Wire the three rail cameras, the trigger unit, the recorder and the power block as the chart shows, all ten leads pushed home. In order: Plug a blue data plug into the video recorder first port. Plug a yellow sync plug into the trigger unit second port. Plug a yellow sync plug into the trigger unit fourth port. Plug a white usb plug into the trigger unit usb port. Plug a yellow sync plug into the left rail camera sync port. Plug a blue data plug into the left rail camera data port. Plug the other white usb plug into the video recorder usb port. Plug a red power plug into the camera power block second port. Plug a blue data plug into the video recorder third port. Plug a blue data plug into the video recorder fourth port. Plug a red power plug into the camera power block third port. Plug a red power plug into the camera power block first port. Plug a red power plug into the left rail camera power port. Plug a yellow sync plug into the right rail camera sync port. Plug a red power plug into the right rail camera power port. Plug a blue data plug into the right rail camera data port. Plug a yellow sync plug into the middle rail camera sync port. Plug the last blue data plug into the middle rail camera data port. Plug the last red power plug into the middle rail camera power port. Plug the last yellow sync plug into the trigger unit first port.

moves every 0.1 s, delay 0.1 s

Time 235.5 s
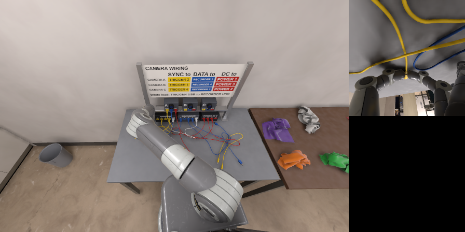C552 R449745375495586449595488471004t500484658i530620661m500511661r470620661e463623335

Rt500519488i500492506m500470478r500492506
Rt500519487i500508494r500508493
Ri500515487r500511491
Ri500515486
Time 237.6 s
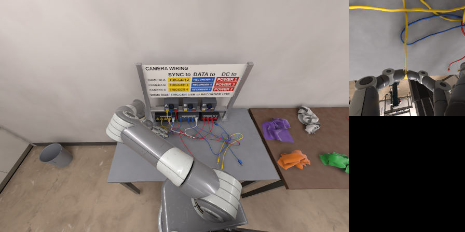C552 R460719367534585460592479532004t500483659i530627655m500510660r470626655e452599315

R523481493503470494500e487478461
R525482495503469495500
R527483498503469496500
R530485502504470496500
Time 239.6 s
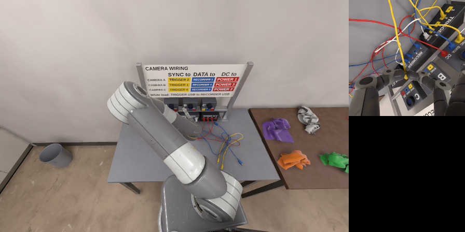C552 R532702391501575566440447560004t500483660i530627655m500510660r470626655e476573330

R534499511502478504500e554514551
R535498511502478504500e558516546
R536498511502477504500e563516541
R538499512501475505500e566519537
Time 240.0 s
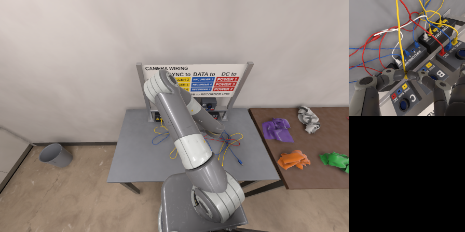C552 R546701396475572565426443536004t500483660i530627655m500510660r470626655e500579350

R539501517501474505500e567522531
R536503521500475505500e563523524
R524506525500481504500e545523516
R511508527500489502500e525520510
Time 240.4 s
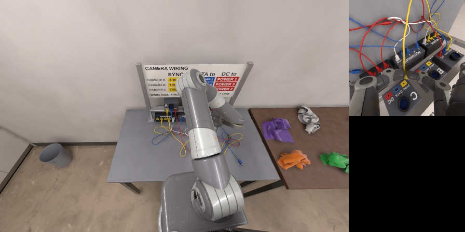C552 R560702404449569551422437507004t500483660i530627655m500510660r470626655e524589360

R500507523500495501500e509513505
R497505516500498500500
R499503507
R500500502
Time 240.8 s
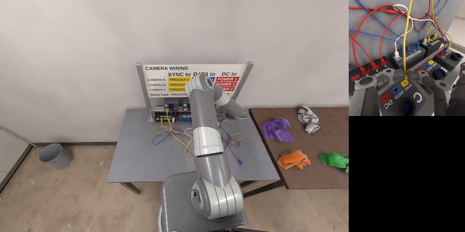C552 R561704412443568546423436500004t500483660i530627655m500510660r470626655e527593362

hold
hold
hold
hold
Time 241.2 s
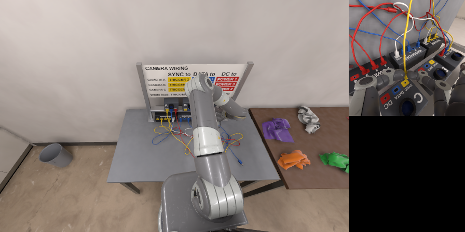C552 R561704412444568547423436500004t500483660i530627655m500510660r470626655e527593362

hold
R500500508498504500500
R499500515497507500500
R498500515497505500500
R499500513
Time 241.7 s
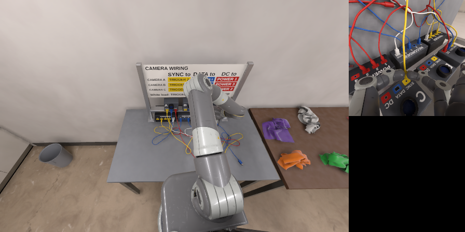C552 R560705417447570548424436508004t500483660i530627655m500510660r470626655e525593362

R501500511500501500500
R501500508
R500499505
hold
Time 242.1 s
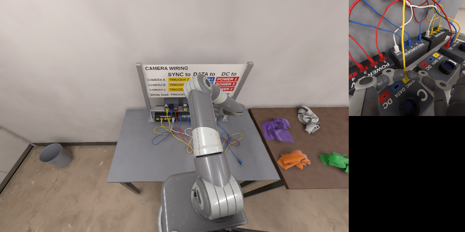C552 R561704421447570548424436509004t500483660i530627655m500510660r470626655e526593362

hold
R500500501
hold
R500500503
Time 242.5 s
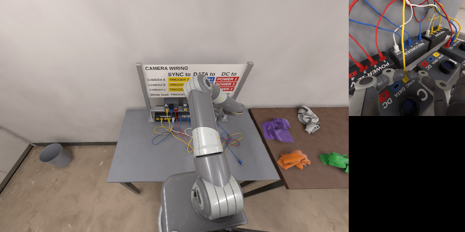C552 R561704421447570548424436509004t500483660i530627655m500510660r470626655e526593362

R500500506
R500500508
R499500509
R499500510
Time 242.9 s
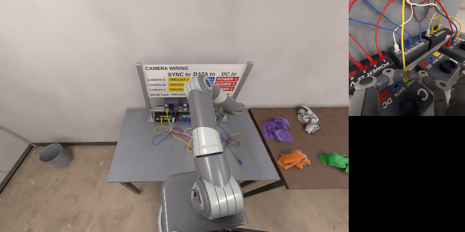C552 R561704423447570548424436509004t500483660i530627655m500510660r470626655e526594363

R499500510e498504501
Re497504501
hold
hold
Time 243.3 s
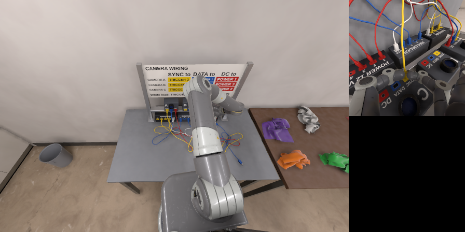C552 R561705424447570548424436509004t500483660i530627655m500510660r470626655e525595363

hold
R500500505t500511494m500484491
R500500501t500501500m500499500
R499500500t500498500m500501500
R500500499t500497500m500503500
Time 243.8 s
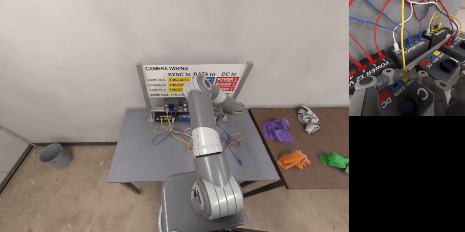C552 R560705423447570548424436509004t500482660i530627655m500510660r470626655e525594362

R502498492t500496500m500504500
R505494482t500493499m500509500
R512486471500499500500t500492499i500499501m500512500r500499501
R520480464500496498500t500494498e508485496
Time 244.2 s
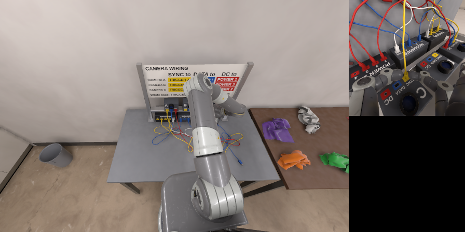C552 R563701415447570548423436508018t500477659i530627655m500517660r470626655e527590361

R527484464500488494500t500497499i500498502e509495499
R531491467501479489500r500499501
R532497471502474487500
R531499474504474487500
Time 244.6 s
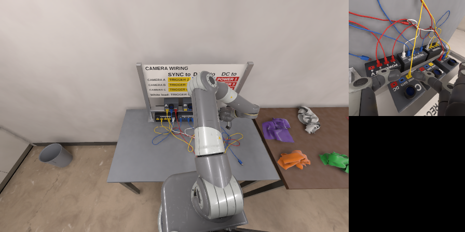C552 R576697400447577536416448485027t500474658i530625657m500523660r470625656e531591361

R527502475505473488500t500501500
R522506477506472489500e504522506
R514512480507472490500e499525506
R505517483507472492500e495525505
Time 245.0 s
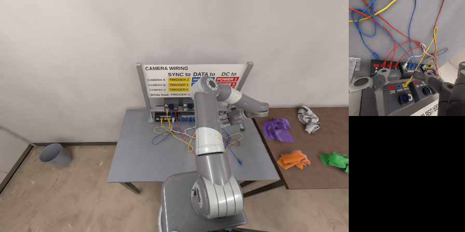C552 R586700389448583521423466445026t500474658i530625657m500523660r470625657e533600364

R496522486507472494500e492530505
R490526488507472495500
R486529490507472496500
R483529492507473498500
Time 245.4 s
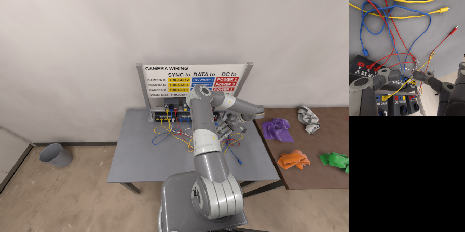C552 R582711384448585508453480414026t500474658i530625657m500523660r470625657e528613366

R485525492505478499500
R488520494504482499500
R491515496504487499500
R493510497503491500500e493513499
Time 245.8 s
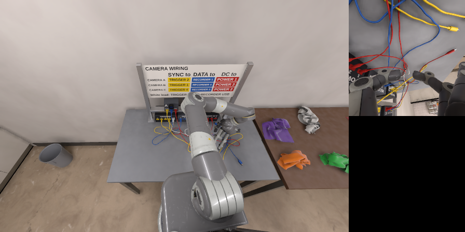C552 R577720381449586499480487403026t500474658i530625657m500523660r470625657e523622365

R497505498
hold
hold
hold
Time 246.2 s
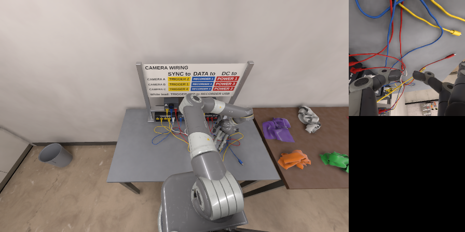C552 R576720380448586498484488402026t500474658i530625657m500523660r470625657e522623365

hold
R492504502
R483509504500499500500
R475513505500498499500
R470515507
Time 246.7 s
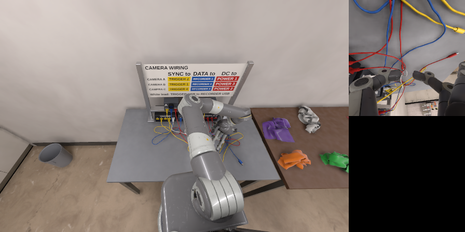C552 R571723382449586498485488402026t500474658i530625657m500523660r470625657e517624364

R467516507500499500500
R468517507500499500500e475508493
R470516507500499500500e478510493
R472514506500498500500
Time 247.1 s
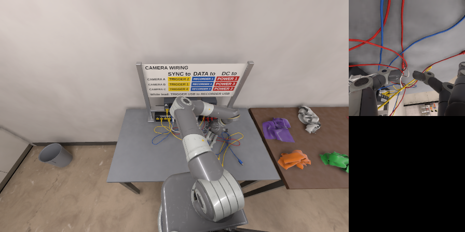C552 R557731385449586496486488402026t500474658i530625657m500523660r470625657e506628361

R479510505
R486507503
R493504501
hold
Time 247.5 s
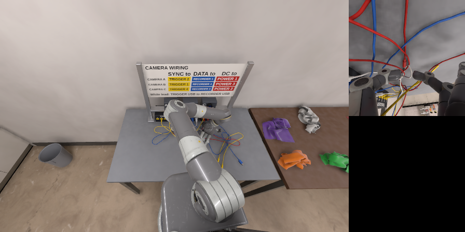C552 R548735387449586496488488402026t500474658i530625657m500523660r470625657e501629360

hold
hold
hold
R508494499500500499500
R518489498499500497500
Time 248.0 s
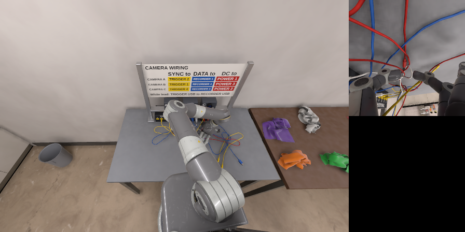C552 R548735387449586496488488401026t500474658i530625657m500523660r470625657e502628360

R529491497498499490500
R536497496497497482500e485520492
R535504495496497477500e475533485
R530509497496497476500
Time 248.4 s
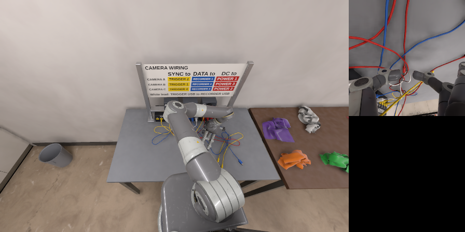C552 R563732385467594491488487402026t500474658i530625657m500523660r470625657e497636357

R522509498497497480500
R515506499498498486500
R508503499499499492500
hold
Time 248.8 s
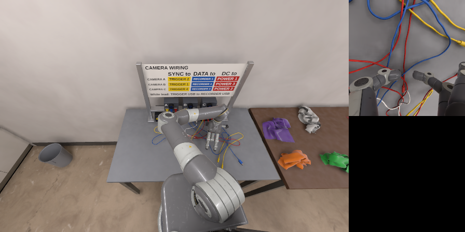C552 R572735384492599486487485402026t500475658i530625657m500523660r470625657e491645352

hold
hold
hold
hold
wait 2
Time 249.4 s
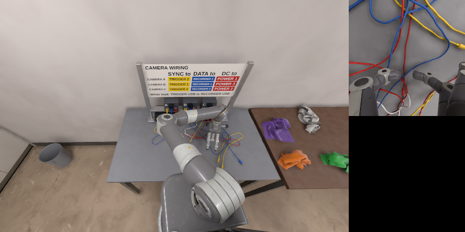C552 R572735384493599486487486402026t500475658i530625657m500523660r470625657e490645351

R499501500
hold
R500500500
hold
R500501500t500504500m500496500
R500505500t500505500m500495500
R501510501
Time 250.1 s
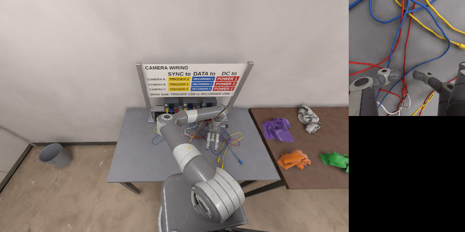C552 R572736384493599486487486402023t500476658i530625657m500522660r470625657e490646351

R501512501501500500500t500504500m500496500
R500513500t500503498i500498502m500493497r500498501
R500512500t500501500i500500499m500499500r500499500
R501510500t500503498i500498502m500492497r500498502
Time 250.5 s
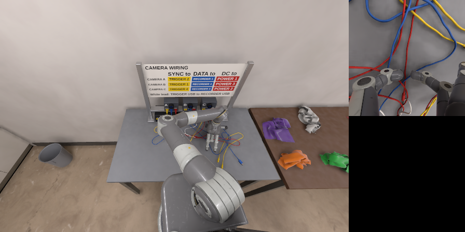C552 R572742384493599487487486402012t500480657i530624657m500516659r470624658e491649351

R501509500t500509496i500494505m500485493r500495504
R500509500t500500501i500501499m500502501r500501499
hold
Rt500495503
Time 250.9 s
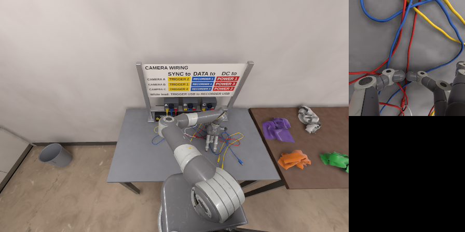C552 R572745384493599487487486402002t500484656i530621660m500509657r470621660e492650351

Rt500495503
R500501500
Rt500503502m500496501
R500502500t500505501
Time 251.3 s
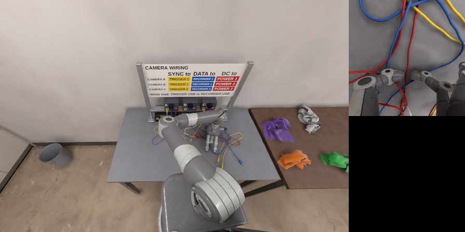C552 R573745384493599488487487402011t500482657i530624657m500516660r470624657e492650351

R500503500m500495500
Rt500504500m500495499
R499503499t500503501m500495500
Rm500495500
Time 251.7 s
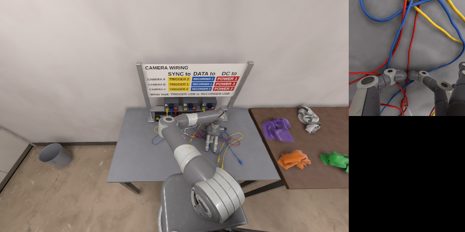C552 R573745385493599488487487402000t500488657i530624657m500510660r470624657e492650351

Rt500502501m500495500
Rt500503501m500494500
R500503499
Rt500499500m500498499
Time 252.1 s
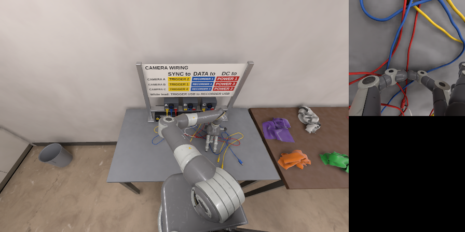C552 R573745385493599488487487402000t500489658i530624657m500508661r470624657e492650351

Rt500506496i500497503m500487492r500497503
Rt500510494i500502499m500482488r500502499
hold
hold
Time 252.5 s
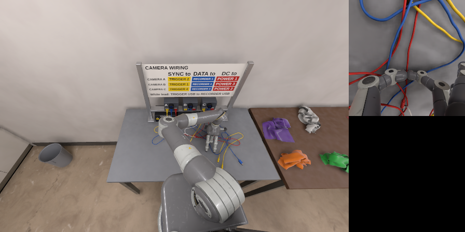C552 R573745385493599488487487402000t500489657i530625657m500508661r470626656e492650351

hold
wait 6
R504495498e502501501
R509488497499500500500e505499503
R517487497
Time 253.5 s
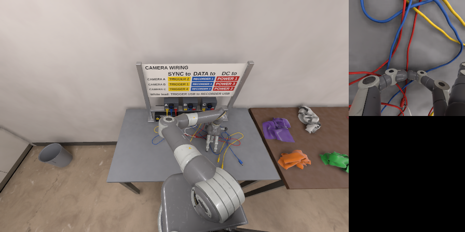C552 R574743384493599487487486402000t500489658i530626656m500508661r470626655e493650351

R523490497
R527495496
R529498496
R530500495
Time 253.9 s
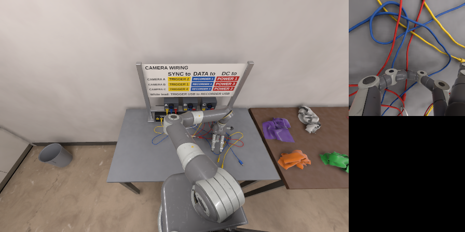C552 R586740382493599487488486402000t500489658i530626656m500508661r470626655e501649355

R529500495e524505507
R527503496e523507505
R525507496e521508503
R519509497e518508502
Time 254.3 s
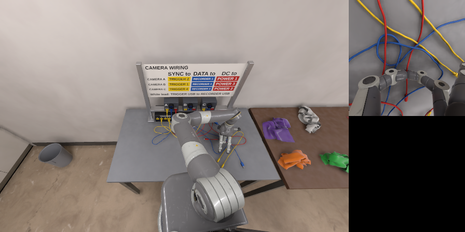C552 R598742380493599486488486402000t500489658i530626656m500508661r470626655e512652358

R511510499e511507500
R505506499e504505499
hold
hold
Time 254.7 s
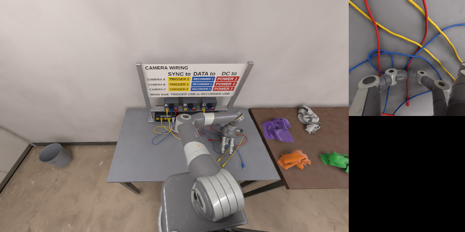C552 R601744380493599487487486402000t500489658i530626656m500508661r470626655e515654358

hold
R501501500
R505500499
R511499498
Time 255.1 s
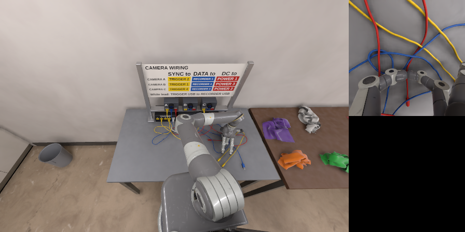C552 R602744379493599487487486402000t500489658i530626656m500508661r470626655e516654358

R515499498
R516499498
R514499498
R511499498
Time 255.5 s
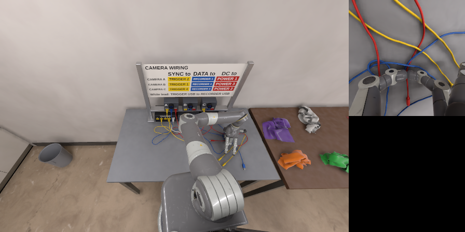C552 R609744378493599487487486402000t500489658i530626656m500508661r470626655e521654359

hold
hold
R500500500
hold
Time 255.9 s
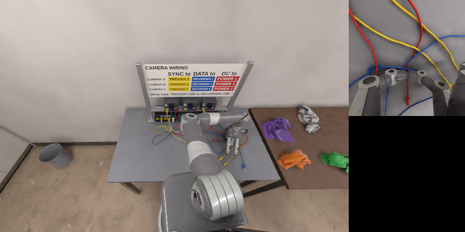C552 R610744378493599487487486402000t500489658i530626656m500508661r470626655e523654359

hold
hold
Rt500497500i500499501m500503498r500498501
Rt500487500m500514498
Rt500480501m500520498r500499501
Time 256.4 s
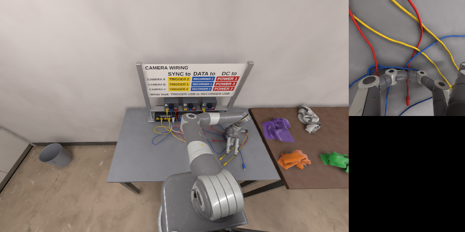C552 R610744378493599487487486402000t500489658i530626656m500509661r470625657e523654359

Rt500483501
Rt500492500m500507501
Rt500499500m500500501
hold
